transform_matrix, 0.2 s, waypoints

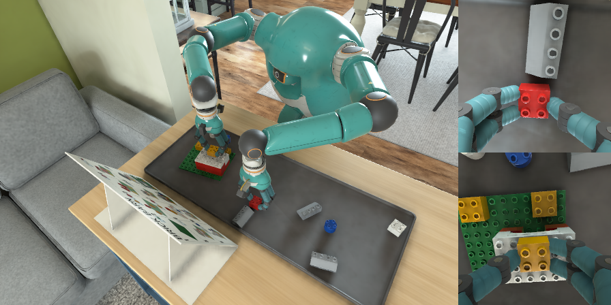R 575 82 82, 1 -1 -100, -42 91 -1, 25, tips 0 -22 145, 12 20 146, -12 21 145. L 585 299 31, 0 1 -100, 26 -96 -1, 25, tips 0 21 145, 12 -22 146, -12 -21 146. Base. Camera 921 679 775, -39 -57 -72, -77 63 -8
right matrix: -0.907 -0.420 0.009 0.575 -0.421 0.907 -0.007 0.082 -0.005 -0.011 -1.000 0.082; gripper: 0.025; thumb: 0.000 -0.022 0.145; index: 0.012 0.020 0.146; middle: -0.012 0.021 0.145
left matrix: 0.965 0.264 -0.001 0.585 0.264 -0.964 0.014 0.299 0.002 -0.014 -1.000 0.031; gripper: 0.025; thumb: 0.000 0.021 0.145; index: 0.012 -0.022 0.146; middle: -0.012 -0.021 0.146
base: 0.000 0.000 0.000

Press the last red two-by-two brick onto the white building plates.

right matrix: -0.908 -0.420 0.007 0.575 -0.420 0.908 -0.007 0.083 -0.004 -0.010 -1.000 0.072; gripper: 0.010; thumb: 0.000 0.010 0.130; index: 0.012 -0.006 0.134; middle: -0.012 -0.002 0.136
left matrix: 0.965 0.264 -0.001 0.585 0.264 -0.964 0.013 0.299 0.002 -0.013 -1.000 0.031; gripper: 0.010; thumb: 0.000 -0.010 0.128; index: 0.012 0.003 0.136; middle: -0.012 0.005 0.136
